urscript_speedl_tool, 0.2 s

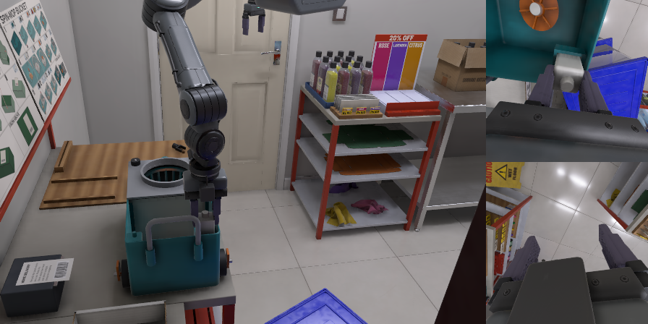R 64 407 2039, 0 100 0, 70 0 72, 94. L -66 600 816, 0 100 1, 98 -1 20, 39. Base. Camera 795, 2 48 88, 100 -4 0

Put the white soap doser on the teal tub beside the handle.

speedl(in_tool([0.000, 0.000, 0.000, 0.00, 0.00, 0.00]), a=5) # right
rq_move(0) # right
speedl(in_tool([-0.001, 0.001, 0.022, 0.00, 0.00, 0.00]), a=5) # left
rq_move(162) # left
set_base([0.000, 0.000, 0.00])
